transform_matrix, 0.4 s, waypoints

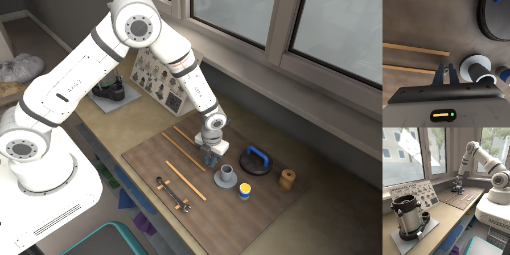R 518 -219 40, 0 0 -100, 21 -98 0, 12. Base. Camera 45 -650 809, 49 55 -68, 74 -67 -1
matrix: 0.978 0.207 0.005 0.518 0.207 -0.978 0.000 -0.219 0.005 0.001 -1.000 0.040; gripper: 0.012
base: 0.000 0.000 0.000

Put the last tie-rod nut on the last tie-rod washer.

matrix: 0.993 0.118 0.004 0.523 0.118 -0.993 0.002 -0.092 0.004 -0.001 -1.000 0.117; gripper: 0.009
